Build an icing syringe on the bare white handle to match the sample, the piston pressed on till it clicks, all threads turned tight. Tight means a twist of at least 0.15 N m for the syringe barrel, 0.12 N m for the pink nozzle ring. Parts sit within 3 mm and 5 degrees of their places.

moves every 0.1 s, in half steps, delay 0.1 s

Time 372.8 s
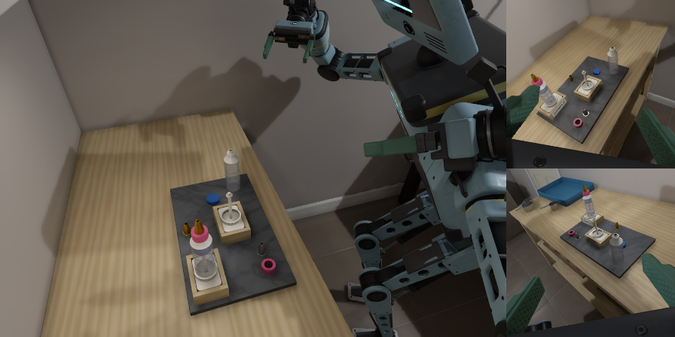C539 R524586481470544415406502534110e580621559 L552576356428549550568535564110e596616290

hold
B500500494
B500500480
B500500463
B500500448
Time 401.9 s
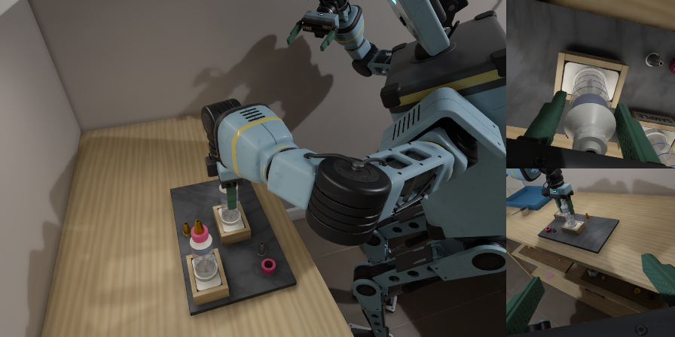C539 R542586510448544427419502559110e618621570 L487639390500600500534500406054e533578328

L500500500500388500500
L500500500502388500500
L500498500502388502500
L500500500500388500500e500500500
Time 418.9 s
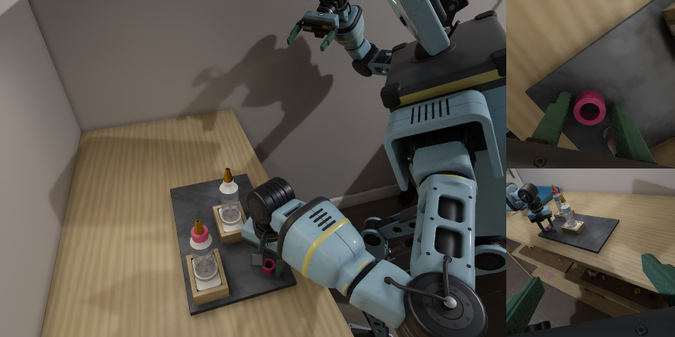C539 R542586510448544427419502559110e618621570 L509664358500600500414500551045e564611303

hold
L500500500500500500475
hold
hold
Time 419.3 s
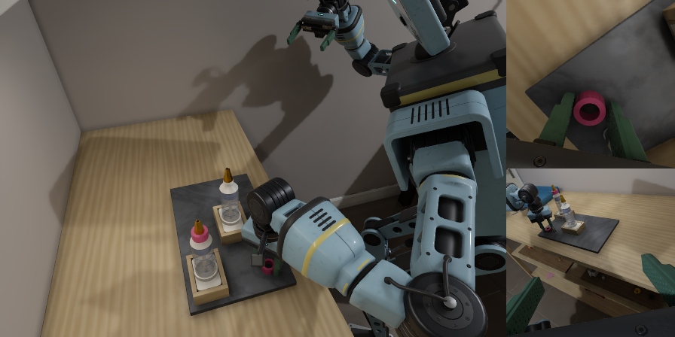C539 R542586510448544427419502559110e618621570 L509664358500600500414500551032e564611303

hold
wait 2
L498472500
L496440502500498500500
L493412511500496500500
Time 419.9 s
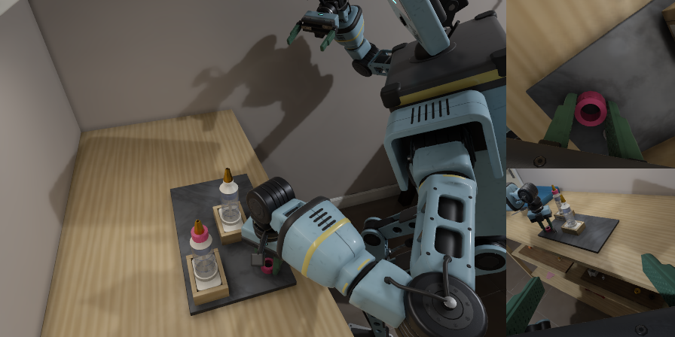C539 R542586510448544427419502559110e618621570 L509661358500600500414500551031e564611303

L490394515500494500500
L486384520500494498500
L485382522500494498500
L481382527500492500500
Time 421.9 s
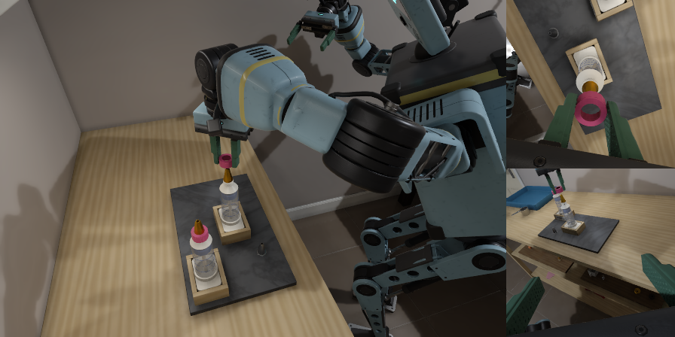C539 R542586510448544427419502559110e618620570 L486612390500600500405500533031e538559332

L500530500
L500532500
L500532502
L498530502
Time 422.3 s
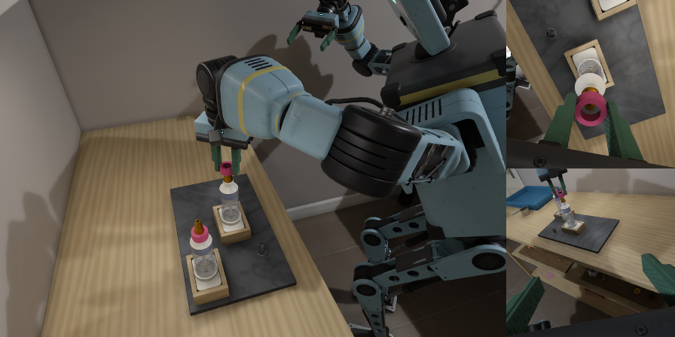C539 R542586510448544427419502559110e618620570 L486618390500600500406500533031e537560331

L498524500
L500518498
L500514500
L500514500
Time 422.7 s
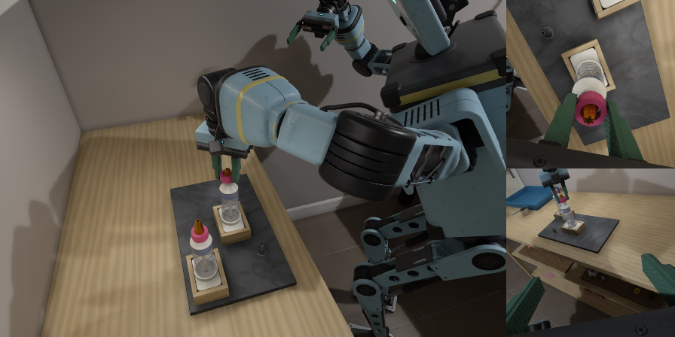C539 R542586510448544427419502559110e618620570 L486623391500600500406500533031e537562331

L500518498
L500520498
hold
hold
L498514498
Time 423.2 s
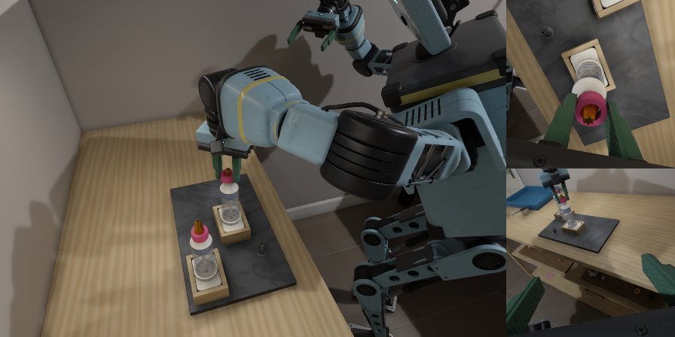C539 R543586510448544427419502559110e618621570 L486623391499600500405499533031e537562331

L496508499
L496508497
L499508496
L501508496
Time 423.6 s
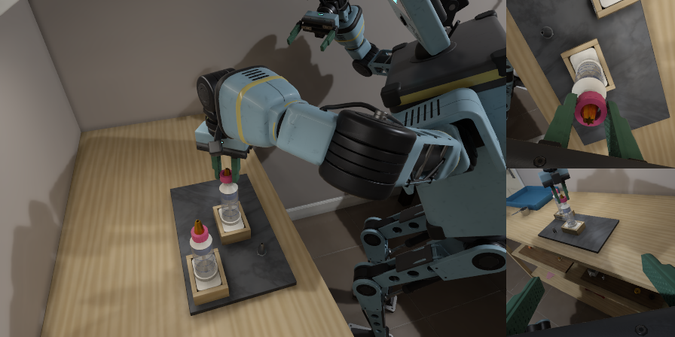C539 R543586510448544427419502559110e618621570 L486623391500600500406500533031e537562332

L501508496
L502508498
L502508500
L502508502
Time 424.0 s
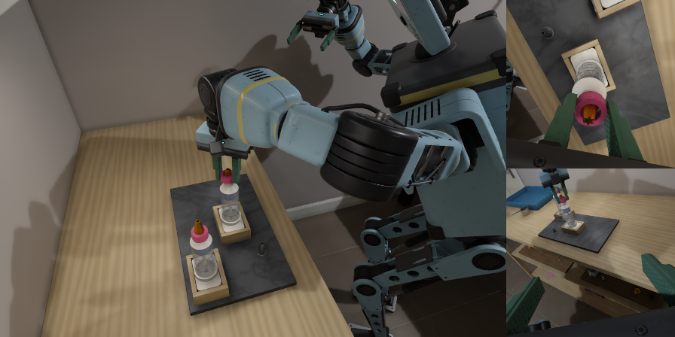C539 R543586510448544427419502559110e618620570 L486623390500600500406500533031e537562331

L500508502
L498508502
L496508501
hold
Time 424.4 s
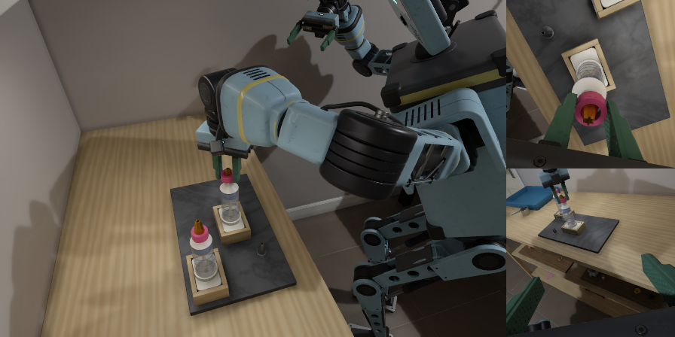C539 R543586510448544427419502559110e618620570 L486623391500600500405500533031e537561332

L498508498
L500514498
L500518498e497514494
L500520498
hold
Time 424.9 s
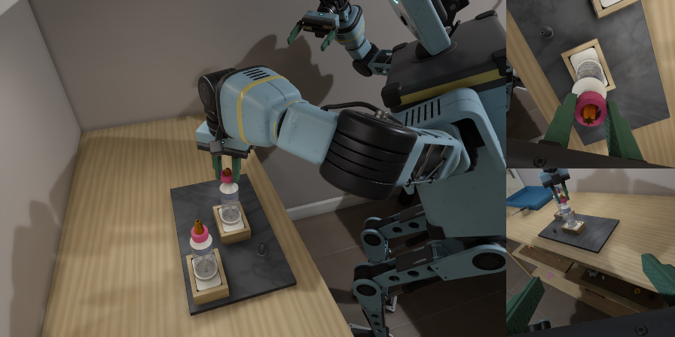C539 R543586510448544427419502559110e618621570 L486623391499600500406500533031e536562331

hold
L499510496
L501502496
L502500498
L502498500
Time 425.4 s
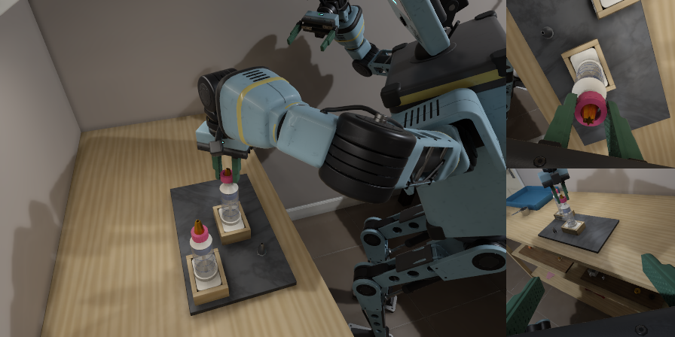C539 R542586510448544427419502559110e618621570 L486623390500600500406500533031e537562331

L502498500
hold
hold
L500502500
L500504500
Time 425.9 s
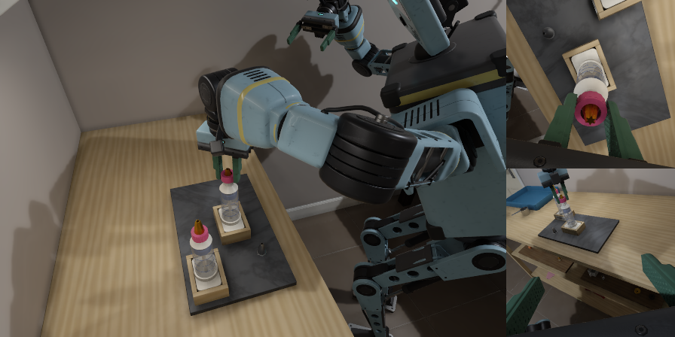C539 R542586510448544427419502559110e618621570 L487623390500600500406500533031e537562331

L500508500
L500510500
L500510500
L500510500
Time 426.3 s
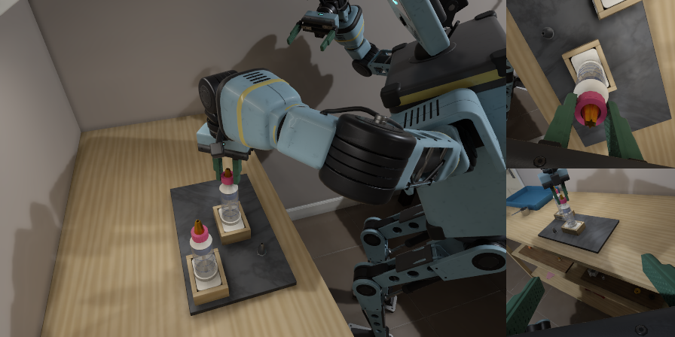C539 R542586510448544427419502559110e618621570 L487625390500600500406500533031e537563331

hold
L500506500
hold
hold
L500506500500548500500
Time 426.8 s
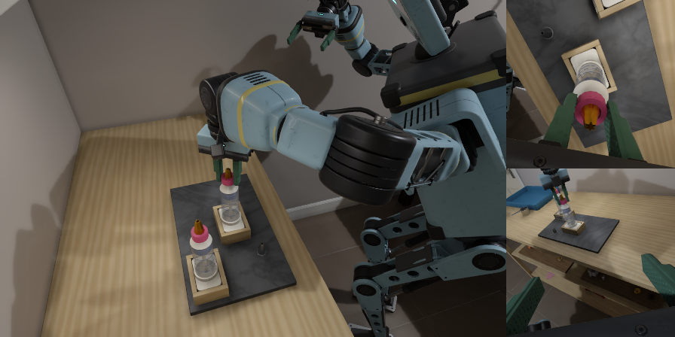C539 R543586510448544427419502559110e618621570 L487625390500600500406500533031e537563331

L500506500500596500500
L500506500500614498500e493520495
L498506500500616498500
L500506498500618500500
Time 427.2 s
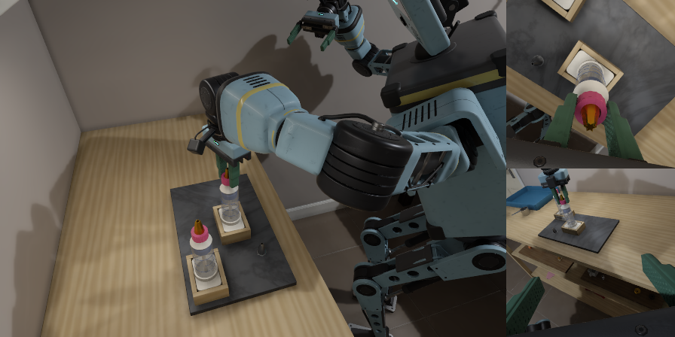C539 R543586510448544427419502559110e618621570 L487625391500600500445500584031e536565330

L500506498500618500500
L500506500500616500500e496516497
L498506500500616500500
L498506500500618500500
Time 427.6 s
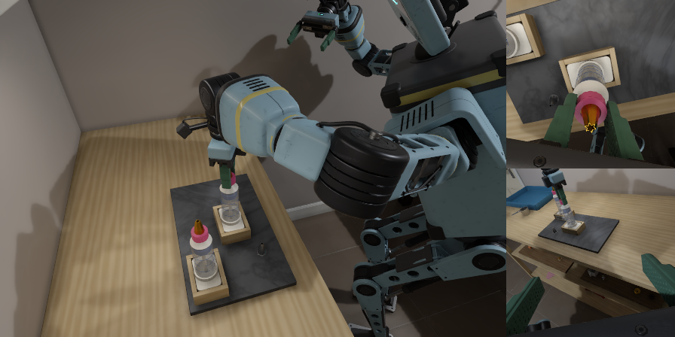C539 R543586510448544427419502559110e618621570 L487625390500600500538500592031e535568329

L500506500500618500500
L500506500500618500500e497516494
L500506500500616500500
L498506500500616500500
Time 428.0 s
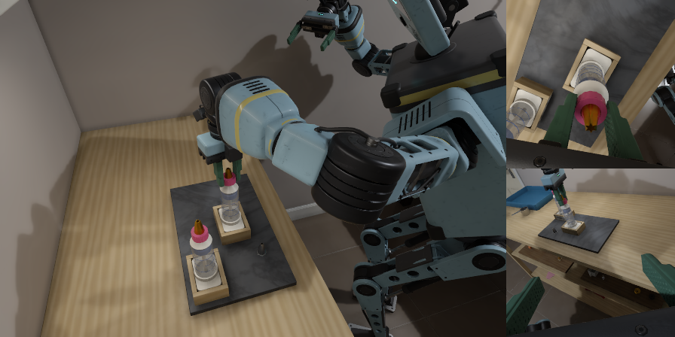C539 R543586510448544427419502559110e618621570 L487625390500600500591500541031e535569329

L498506500500618500500
L498506500500618500500e498514496
L500506500502616500500
L500506500502616500500
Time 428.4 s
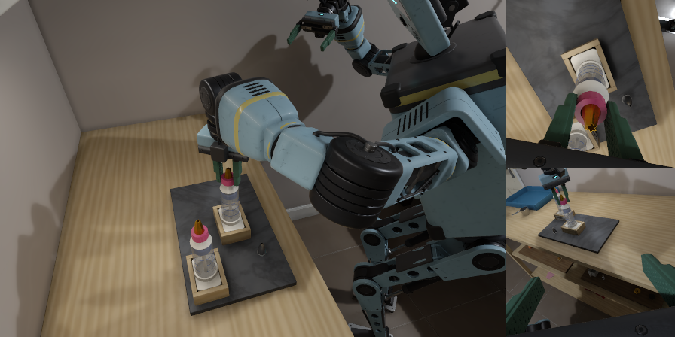C539 R543586510448544427419502559110e618621570 L487625390500600499590500457031e534571329

L500506500500618500500
L500506500500618500500e496514499
L500506500500616498500
L500506500500616498500
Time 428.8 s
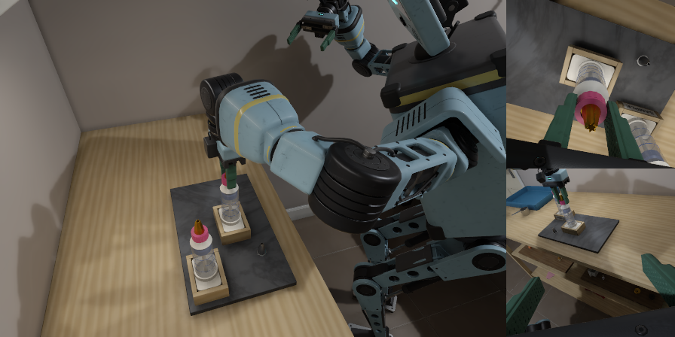C539 R543586510448544427419502559110e618621570 L487625390500600500526500403031e534573328

L500506500500610498500
L500506500500570500500
hold
hold
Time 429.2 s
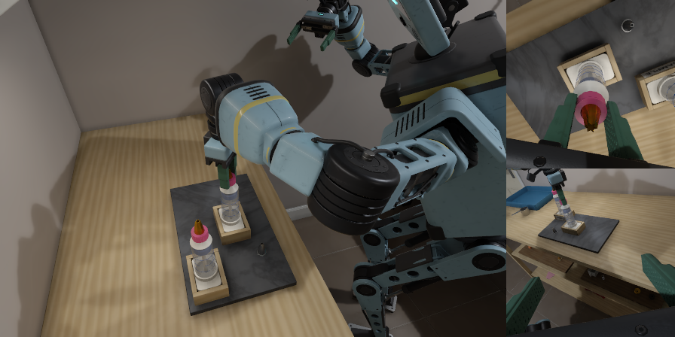C539 R543586510448544427419502559110e618621570 L487626390499600500465500406031e534573328

hold
L500500500
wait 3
L500500500500500500512
hold
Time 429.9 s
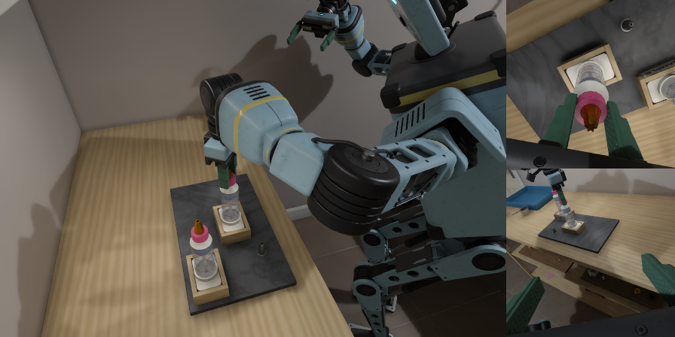C539 R542586510448544427419502559110e618621570 L487625390499600500465500406032e534573328

hold
hold
L500502500500484500500
L500504500502442500500
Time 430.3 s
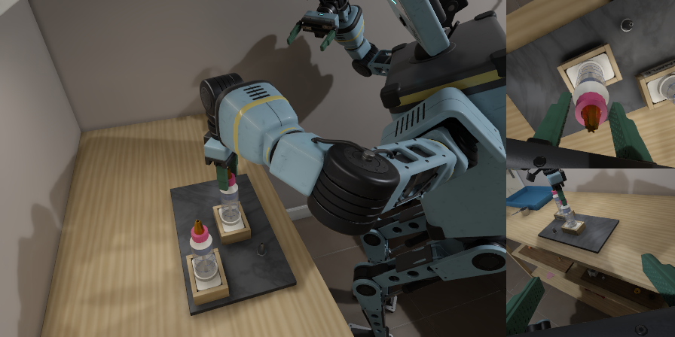C539 R542586510448544427419502559110e618621570 L487626390500600500466500406043e534573328

L500504500502408500500
L500502500500394500500e500496502
L500500500500390500500
L500500500500390500500
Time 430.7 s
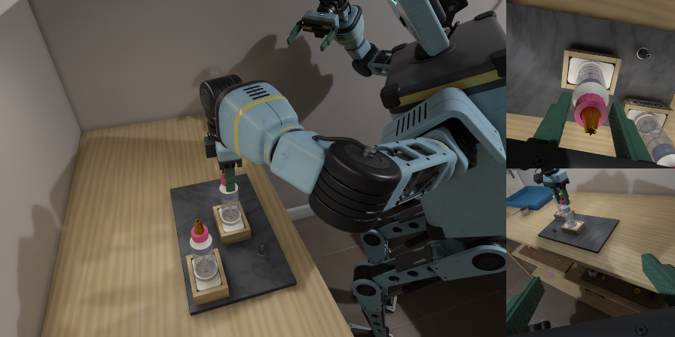C539 R542586510448544427419502559110e618621570 L487626390500600500532500405043e534572328

L500498500500392500500
L500498500500392500500e502496500
L500500500502390500500
L500500500502390500500
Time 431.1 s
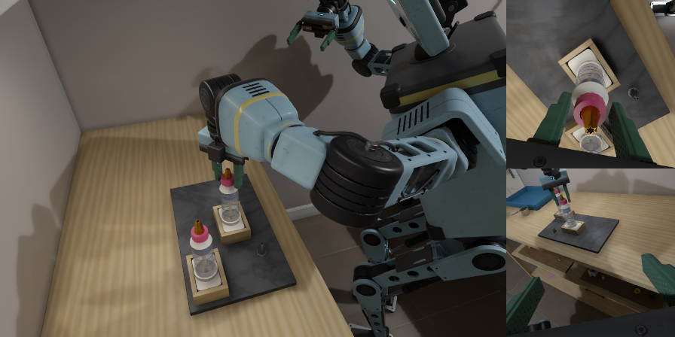C539 R542586510448544427419502559110e618621570 L487626390500600500591500458043e534571329

L500498500500390500500
L500500500498392500500e500494502
L500500500500392500500
L500502500500392500500
